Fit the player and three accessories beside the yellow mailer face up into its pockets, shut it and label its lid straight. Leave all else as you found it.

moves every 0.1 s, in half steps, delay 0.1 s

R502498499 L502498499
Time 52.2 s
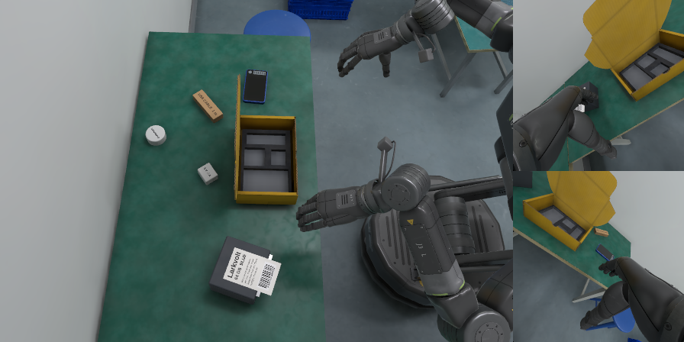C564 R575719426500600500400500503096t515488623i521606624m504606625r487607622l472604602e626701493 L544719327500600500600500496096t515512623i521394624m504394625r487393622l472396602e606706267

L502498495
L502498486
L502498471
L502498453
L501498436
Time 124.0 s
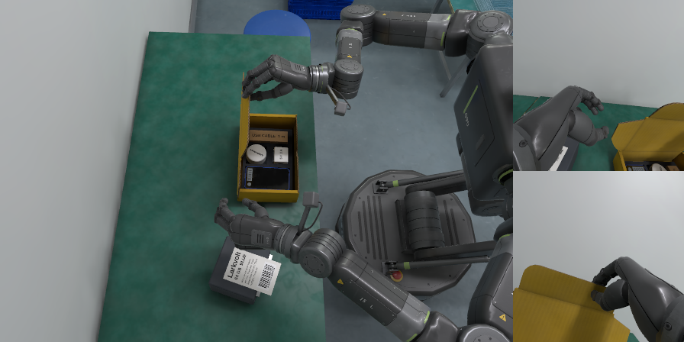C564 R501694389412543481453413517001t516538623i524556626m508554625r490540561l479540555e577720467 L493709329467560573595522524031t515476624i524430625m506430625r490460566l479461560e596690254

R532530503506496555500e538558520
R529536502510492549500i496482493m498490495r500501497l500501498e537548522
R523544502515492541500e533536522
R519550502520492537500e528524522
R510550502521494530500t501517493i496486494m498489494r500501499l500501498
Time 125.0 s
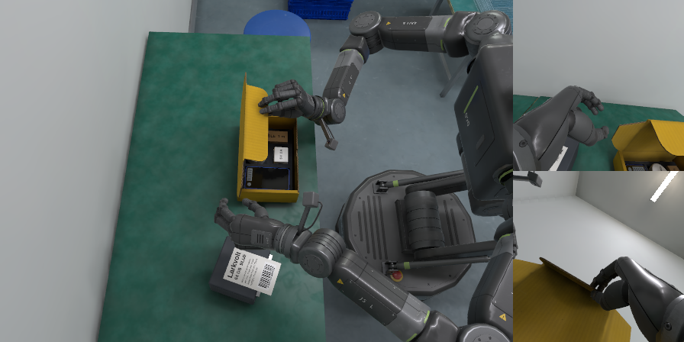C564 R508708389403494478509401490000t516538624i524552625m507552624r490543556l478542551e587732474 L493710329467560573595522524031t515476624i524430625m506430625r490460566l479461560e596690254

R494516501
hold
hold
R497510504503502496500
L501498502
hold
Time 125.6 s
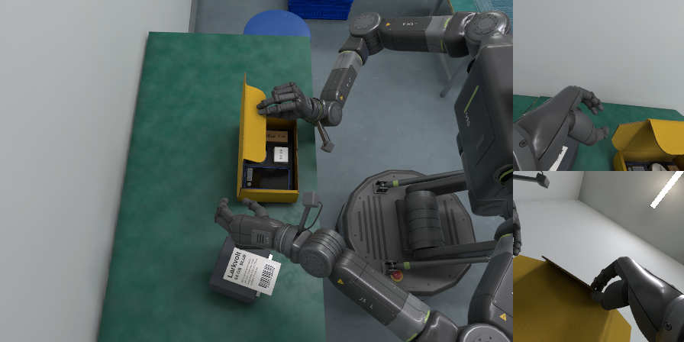C564 R508709389403492479511401488000t515538624i523553626m507554625r490543556l478542551e587732473 L493710329467560573595522524031t515476624i524430625m506430625r490460566l479461560e596690254

Rt502517493i498488495m498491495
R497506504499500494500t501507497i500495498m499496498 Li500501500
R497500504498500490500t500499500i500501500m501500500
R500492504493498486500t500499500m501501500
R502480504490496483500t500498500i499501500m500502500
R501472502488498479500t500497500i499501499m500502499
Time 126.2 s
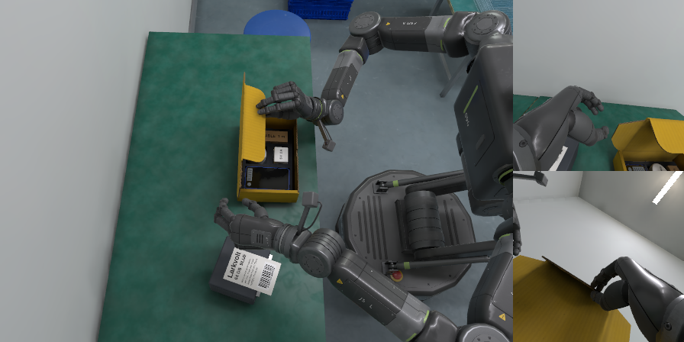C564 R508709389403498477505401491004t515537624i523556627m507556626r490543556l478542551e588732474 L493710329468560573595522524031t515476624i524431625m506430625r490460566l479461560e596690254

R499464503485498478500t500495500i499503499m500504499e492486502
R496464502484500476500t500490501i500512499m500510500r500499502l500499501e488484497
R495464504485502478500t500489501i500516499m500514500r500498506l501498505e487484495
R502466504487502482500t500493500i501513498m499509500r500498505l500498504
R510466506488502484500i501503500m499503500r500497504l501499506
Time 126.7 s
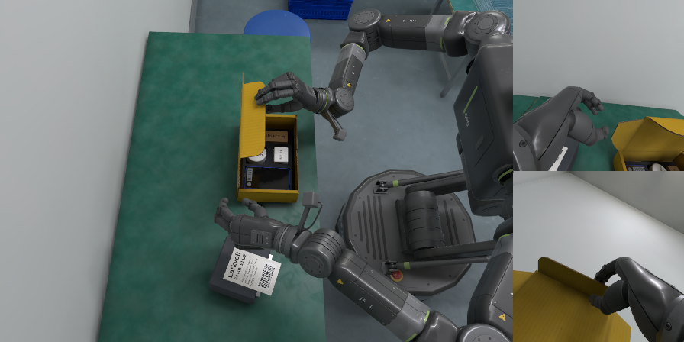C564 R507701389404513476486401503029t515526625i523571625m507569625r490541560l478540554e585729474 L493710329467560573595522524031t515476624i524431625m506430625r490460566l479461560e596690254

R524466513491502486500t500499500i501497501r500498503 L504498503
R539464521492500488500m500499500r500499503l501500504 L503500505
R543466539491498485500l500500502 L504504509499500503500
R538470557484494476500r500500502e526468556 L505508515
R521480572480490467500r500501501e536456571 L506510517499500503500
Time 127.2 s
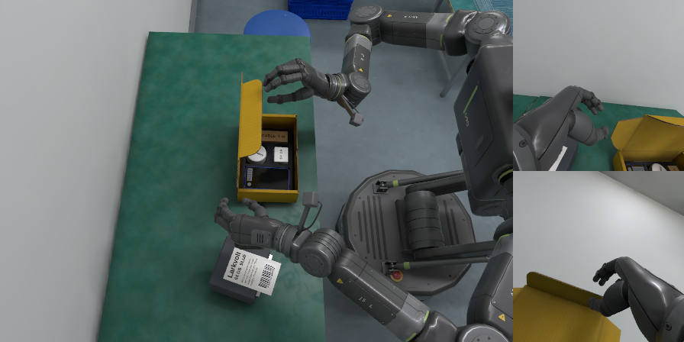C564 R514694395406524474472405511031t515524625i524570626m506570625r490539564l479539559e588725480 L493710330467560573594522524031t515476624i524431625m506430625r490460566l479461560e596691255

R503490581477486460500r500501501e545448576 L506508517
R478502581474486455500e547450571 L505506511501500502500
R462512578471486452500e544450561
R453524573471486452500 L500498500
R451532570472486454500
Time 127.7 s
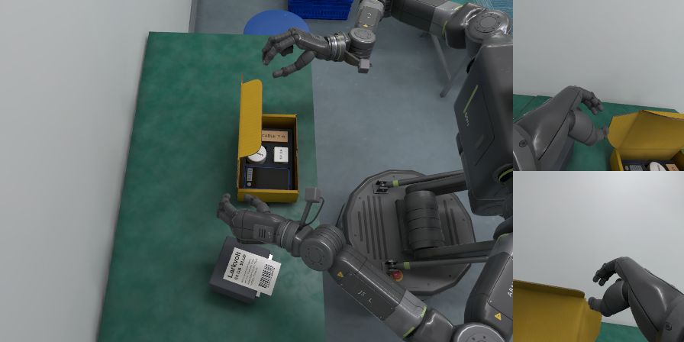C564 R511695413424548456439425525031t515524625i524569626m506570625r490540566l479539559e599712497 L494712332466560573594524524031t515476624i524431625m506430625r490460566l479461560e595693255

R453540564472484454500
R456550556472484454500
R457552540472486456500
R456550525476488458500
R465540510481490469500
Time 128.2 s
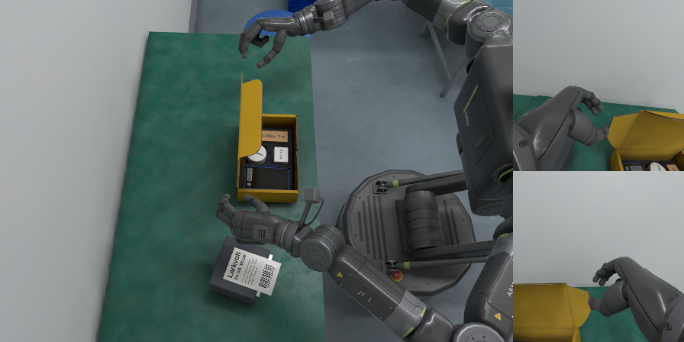C564 R500707426453559435412462529031t515524625i524569626m506570625r490540566l479539559e602705501 L494712332466560573594524524031t515476624i524431625m506430625r490460566l479461560e595693255

R476526500488494479500
R491512495495498489500e488490493
R498502496497500495500
hold
hold
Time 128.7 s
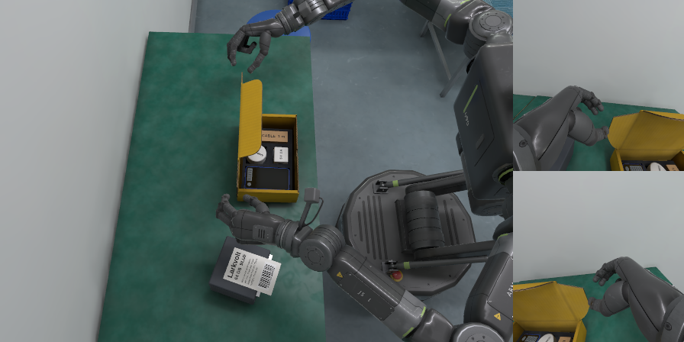C564 R495712426463559428407476528031t515524625i524569626m506570625r490540566l479539559e599703499 L494712332466560573594524524031t515476624i524431625m506430625r490460566l479461560e595693255

hold
hold
R503498501
R502498499
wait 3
R502500495t500505500i500494500m500496501 L503502505t500496500i500503500m500504500
R503506488501500502500 L503508512t500495500i500504500m500505500
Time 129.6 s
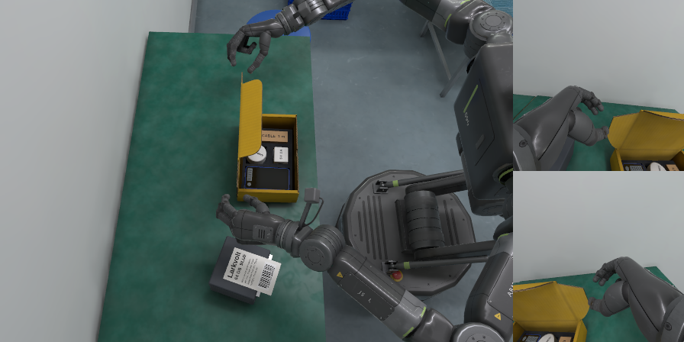C564 R495712426463559428407476528028t515525625i524568626m506569625r490540566l479539559e599703499 L494712333466560573594524524029t515475624i524432625m506431625r490460566l479461560e595693255

R502516477t500505500i500493500m500495500 L504516522499500503500t500495500m500505500
R502524471501500502500t500505500i500493500m500494500 L503522530t500496500i500504500m500505500
R503526468501500502500t500504500i500493500m500494500 L503526534t500496500i500504500m500505500
R502522471t500505500i500493500m500494500 L504522531501498502500t500496500i500504500m500505500
R503514479501500502500t500505500i500493500m500494500 L504514522t500496500i500504500m500505500
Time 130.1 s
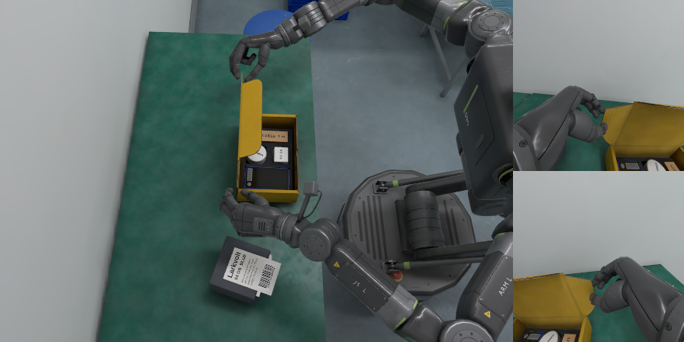C564 R495718419462559429407475528010t515533625i524557626m506560626r490540566l479539559e597708496 L494718339465559573594525525014t515468624i524438625m506440625r490460566l479461560e592698258

R503508488t500505500i500494500m500494500 L503508512t500496500i500504500m500505500
Rt500505500m500494499 L502500504t500496500i500504500m500505500
Rt500502500i499496499m500497499 L503500501t500496500i500504500m500505500
R505500497500502500500t501509497i498492497m500497498r500500499l500500499 L505500502500496500500t499496500i500504500m500505500
R507500497498508496500t502517493i497488495m499494496r500500497l500500497 L510500502499490498500t499495500i500504500m500501500
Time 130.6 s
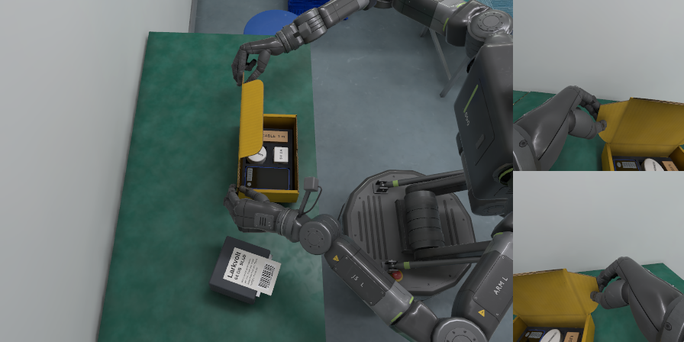C564 R496719417462559429408475528001t515537625i524552626m506553625r490540565l479539559e596709495 L494719341464559572593525526003t515463625i524444625m506446626r490460566l479461560e592700258

R517500494498520492500t503523490i496487494m499491495 L518500505501478493500t499500500i500505500
R524500491497532488500i496488495r500500497l501501497 L526500508503466488500t500498499i500501500m500503498
R532500487495544485500m499491495r500500497e482520480 L532500511506456484500t501490496i499503498m499509496r500500499l500500499e480514518
R536500483490550483500l501501498e469518468 L536500516508448483500t502481493i498506497m499512495r500500497l500500497e468510531
R535500477487552482500m499489494r500500497l500500498e460518457 L537500522512444483500t503477491i498509496m499515493l501500497e457510545
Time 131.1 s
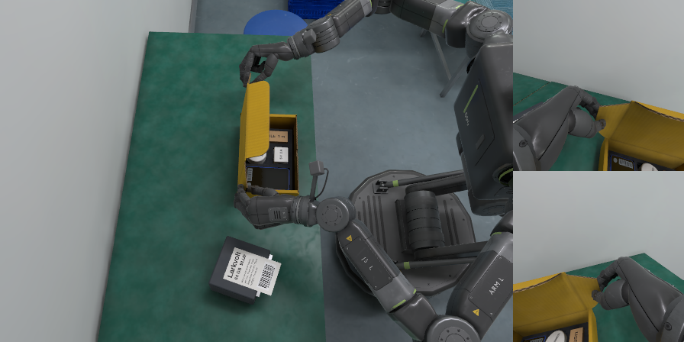C564 R501720416449562440418486555000t514539623i523550626m505554625r491540561l479541555e593713492 L499720342450562561583515554000t514460624i523447625m506445627r490460565l478461558e589704262

R533502471483552482500e452520445 L537500527515444484500t504479491m499516491r500500497e448514558
R531502468477552484500t505520492m500488494r499501497l500500498e447520434 L533500533518446487500t505481492m496517490r500500497l501499498e444516569
R529502464474552488500 L530502536521446488500l501500498e440518579
R522504463473550490500 L524504537524446491500m500516492r500500497l500500498e445520586
R520506462472550491500m501491495r500501499l500501498 L521504539528448493500e451522589
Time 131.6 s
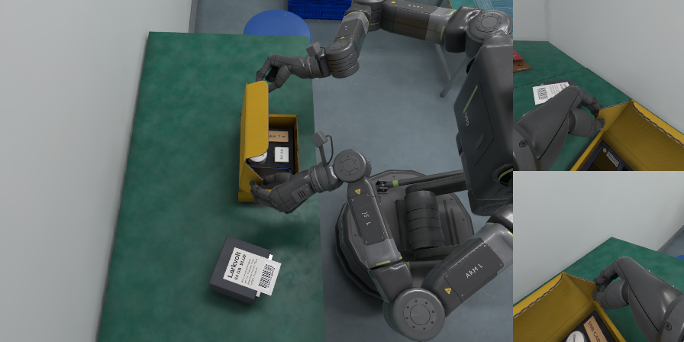C564 R507720410433558455449508586000t514538624i523551626m504551624r490541557l479541552e582718477 L506721347431560542549495587000t515459624i524447625m509446626r490460561l479460555e576708278

R516508464470546497500 L518506538528452498500r500499497l500500498e461524585
R517510465472542502500 L516510534527456501500e470526576
R518516474476530511500t503523490m500493496r500502499 L520516528521468508500t504479491r500499498l500499498e485532553
R523522478484518517500e510548471 L523522520517482516500e501544530
R524530486491506522500e529560491 L526530512510494522500e517558508
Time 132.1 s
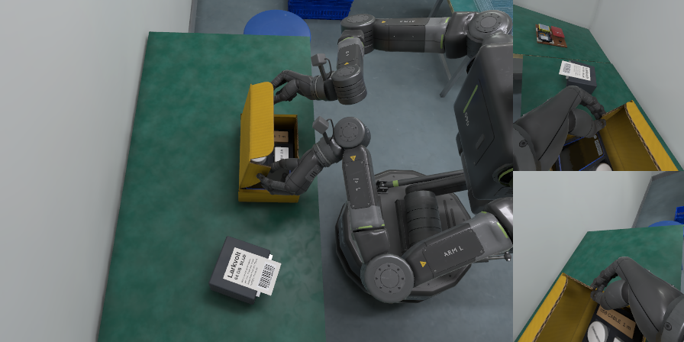C564 R511723405418546467477526594000t515538624i523551626m507553624r490543556l478542551e578726463 L510723353417549527519478596000t515460624i524447625m510446626r490459557l478459552e571715293

R526534490494498525500e540566501 L527536510507502523500r499499499l500499499e527566496
R523534492498494523500e545564507 L523536507504506522500e532564494
R518532491499494521500e544558504 L520534506503506521500e532558494
R512526492498496514500e535546499 L514526507502504514500t505478491i497508497m495517491r500498499e525546497
R507518492500496509500e526532499 L508520507502504508500e518532500
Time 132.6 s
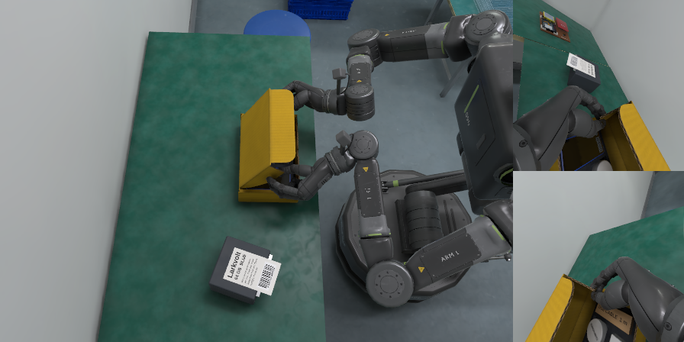C564 R516729405410528467473524593000t514538624i523551626m507553624r490543556l478542551e588740464 L515729353409530528523479595000t515460624i524447625m509445627r490458556l478458551e577729291

R503510492 L503512507e512518501
R500506491 Le504508500
R498504492499496498500m498490496
hold
hold
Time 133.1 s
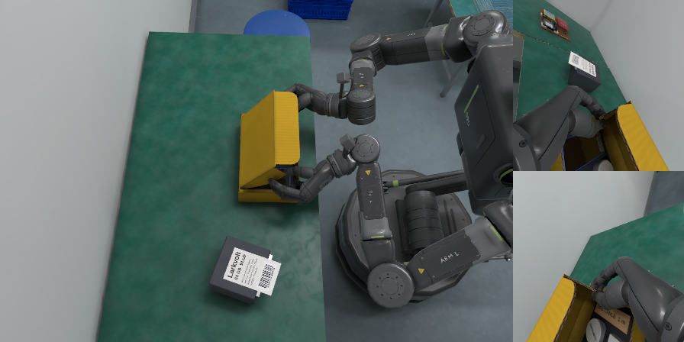C564 R517729405409526467472523593000t514538624i523551626m506553625r490543556l478542551e589742463 L516729353408528528523479595000t515460624i523447625m509445627r490457556l478458551e579731292

R498506492500494500500t502512496i499494498m500495498 L501508506499504498500
R501510493501494502500t500501500i500501500m501500500e513514500 L501510506498502501500e507514506
R502514495503494505500t500499500m501501500e522522501 L503512505497500504500t506478491m496518490e511522508
R505514497502494508500t500499500i499501500m500502500e529526504 L504514505495500504500e511524510
R513514505502494510500t500498499i499501499m500502499e536528510 L504516505494496505500e504512509
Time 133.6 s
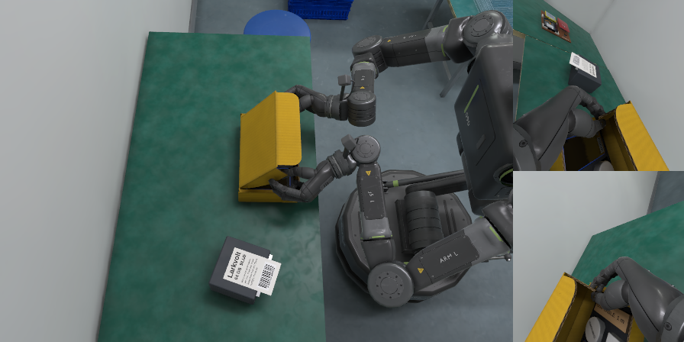C564 R517731404409523465469521593004t514536625i524554626m507555625r490543556l478542551e593746464 L516731353407525526522482596000t515460624i523447625m508446626r490457556l478458551e580735293

R524508513502494510500t500498499i499501499m500503499e544532513 L504516505491494504500e496500511
R534498521505494506500t500492500i500512500m500509500r500498504l500499503e547528520 L504512505488490503500e492500517
R540486530507492501500t501488500i500513498m500516500r500499504 L504510503487490500500e498510523
R535474537512486492500t501484501i500519499m499518501r500498507l501498506 L502510504488492499500e510528526
R526462541519478484500t501483501i500518500m500517501l500499504 L504508503490494498500e519540526
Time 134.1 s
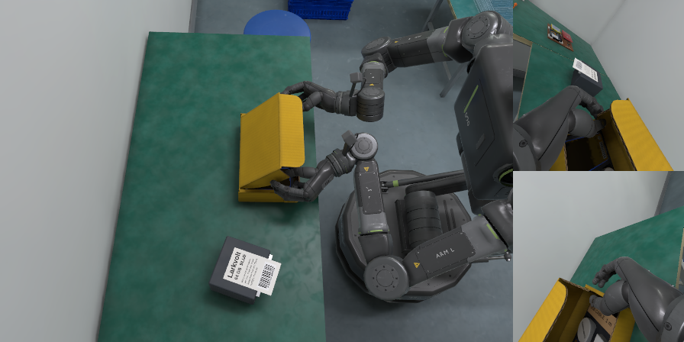C564 R525730410412523459462516591032t514523624i523569625m507572625r490541561l478540554e602749471 L517732353404524516514491599000t516460624i523448625m508447626r490457556l478458551e580737297

R515450541527468478500t500482500i501517501m500516501r500499505l500500503 L501508502494496496500e518532520
R505444539532462474500t500485499i501514500m500514500r500500502l500500502
R499442531536458472500t500491500m500508500r500500502l501499502
R494444520536458472500l500500501
R487446502535458470500l500500501
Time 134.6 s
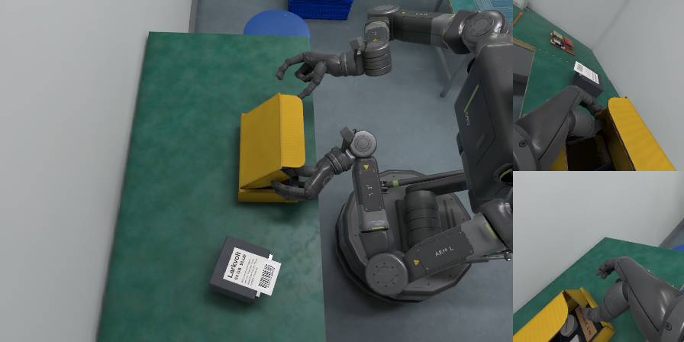C564 R527719418435553445437503578072t515503625i524590625m507590625r490540566l479539559e600730488 L517732353404525513512494599000t516460624i523447625m508448626r490457556l478458551e582741300

R480448485536458470500 Li499507497m497515491
R474452468536458470500
R470452461536458470500
R471454456536458470500
R472456454536458472500
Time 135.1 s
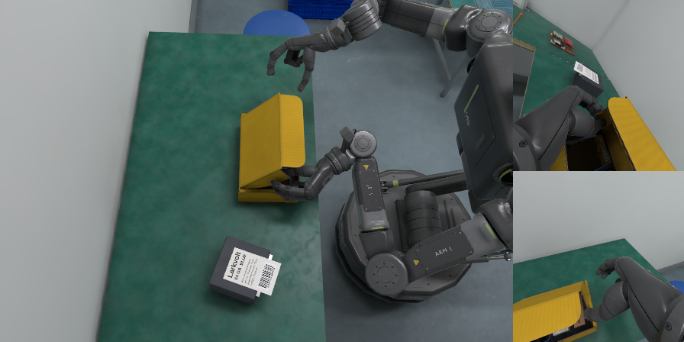C564 R521708412473582450414503551072t515503625i524590625m507590625r490540566l478539559e584712482 L517732353404525513512494599000t516460624i523447625m507448626r490457556l478458551e582741300

R473464448536458472500
R477474438536458472500
R487490420537458471500e446432413
R494504408536458472500e454424411
R499516403534460473500e463432407
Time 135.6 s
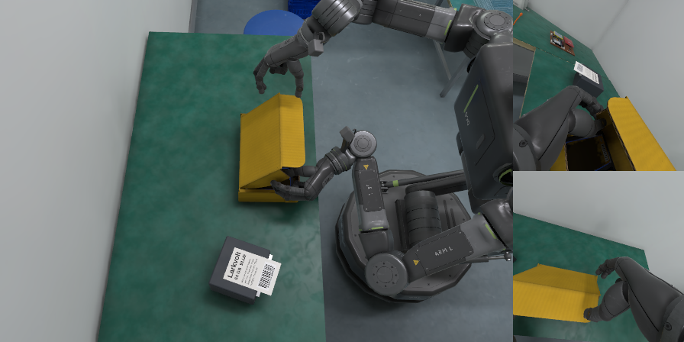C564 R518704395511596475403516519072t515503625i524590625m507590625r490540566l478539559e570694462 L517732353404525513512494599000t517460624i523447625m507448626r490457556l478458551e582740300

R501524404532462474500e472436403
R504532420526470481500e481454418
R503538441518478487500e491464443 Lt503478490i499506497
R502546471510488493500e496486478
R499548489e499504498
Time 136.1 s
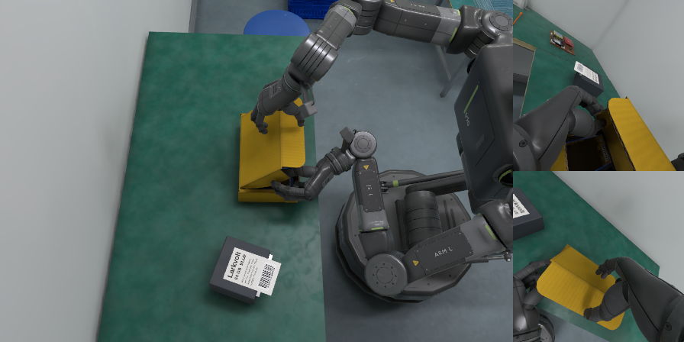C564 R519713379529596500404529500072t515503625i524590625m507590625r490540566l478539559e565683445 L517732353404525513512493599000t516460624i524447624m507447626r490457556l478459551e582741300

R496550500
R489544501 L501506502
R482536500t501500500i500498500
R478530501t501506500i499496500m500496500r500500499 Li498505498
R480522500t501510500i499495500m500495500r500500497l501500498
